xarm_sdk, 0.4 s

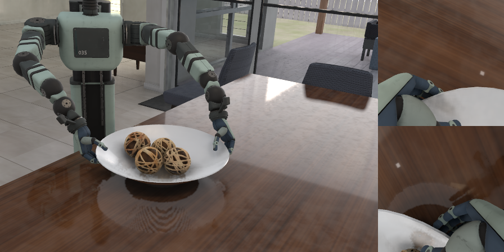R 703 25 74, 57 81 -15, -1 -18 -98, 27, tips 13 20 104, 17 59 105, 4 60 105, -10 60 102. L 730 405 77, 68 -50 -54, -5 -76 64, 28, tips 13 -19 104, 17 -59 105, 4 -60 105, -11 -60 102. Camera 1929 -2 669, -90 22 -37, 22 97 5
right.set_servo_cartesian([702.6, 25.3, 74.2, -98.9, -5.2, -34.2])
right.set_gripper_position(289)
right.move_thumb(12.8, 19.5, 104.3)
right.move_index(17.4, 59.5, 105.0)
right.move_middle(3.6, 59.6, 105.5)
right.move_ring(-10.4, 60.2, 102.4)
left.set_servo_cartesian([730.4, 405.4, 77.2, 130.1, -32.9, 28.9])
left.set_gripper_position(292)
left.move_thumb(12.5, -19.1, 104.2)
left.move_index(17.3, -59.0, 105.1)
left.move_middle(3.5, -59.7, 105.5)
left.move_ring(-10.6, -60.4, 102.1)

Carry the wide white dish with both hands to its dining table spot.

right.set_servo_cartesian([702.6, 25.2, 74.2, -98.9, -5.2, -34.2])
right.set_gripper_position(161)
right.move_thumb(12.9, 25.6, 104.4)
right.move_index(17.4, 53.3, 105.1)
right.move_middle(3.6, 50.7, 105.5)
right.move_ring(-10.5, 51.1, 102.5)
left.set_servo_cartesian([729.6, 405.9, 76.6, 130.1, -32.9, 28.9])
left.set_gripper_position(166)
left.move_thumb(12.6, -25.1, 104.2)
left.move_index(17.3, -52.9, 105.1)
left.move_middle(3.5, -50.9, 104.5)
left.move_ring(-10.6, -53.0, 102.1)
